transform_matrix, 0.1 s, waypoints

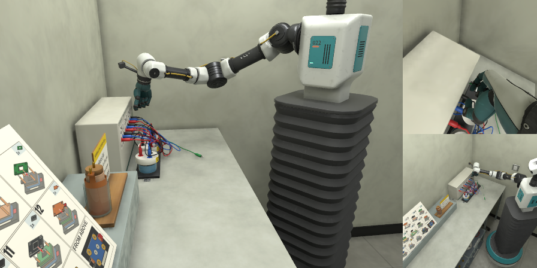R 406 -675 184, 43 12 -89, -58 -72 -38, 10, tips 16 29 107, 17 65 108, 7 43 69, -10 41 60, -22 40 54. Base. Camera 1128 412 512, -69 -65 -33, -69 73 0
matrix: 0.691 -0.582 0.428 0.406 -0.683 -0.719 0.125 -0.675 0.236 -0.379 -0.895 0.184; gripper: 0.010; thumb: 0.016 0.029 0.107; index: 0.017 0.065 0.108; middle: 0.007 0.043 0.069; ring: -0.010 0.041 0.060; little: -0.022 0.040 0.054
base: 0.000 0.000 0.000

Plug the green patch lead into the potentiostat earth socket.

matrix: 0.754 -0.545 0.367 0.401 -0.633 -0.751 0.186 -0.649 0.174 -0.373 -0.911 0.227; gripper: 0.013; thumb: 0.016 0.027 0.106; index: 0.017 0.067 0.108; middle: 0.007 0.043 0.074; ring: -0.010 0.040 0.064; little: -0.022 0.041 0.057
